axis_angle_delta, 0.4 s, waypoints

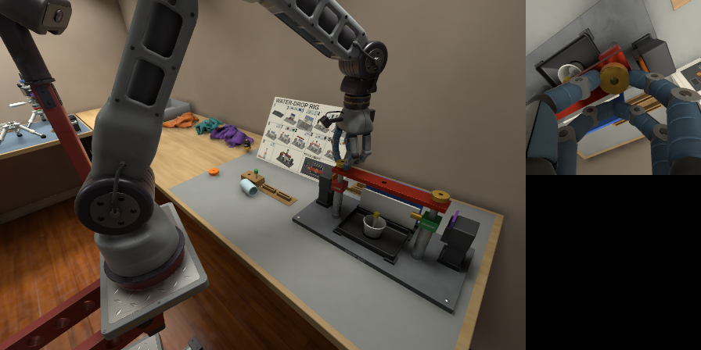R 843 -106 973, 1 0 -100, 28 96 0, 25, tips 19 -19 146, 18 22 146, -18 5 141, -18 -5 141. Base. Camera 355 -488 1291, 42 75 -52, 85 -52 -6

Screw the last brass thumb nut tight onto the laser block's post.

position: -1.2 -1.1 0.0; rotation: 0.01 0.00 -1.00 52.8; gripper: 1.0; thumb: 0.0 2.3 -1.0; index: 0.0 -3.3 -1.6; middle: 0.0 -1.6 -0.8; ring: 0.0 1.6 -0.8
base: 0.0 0.0 0.0
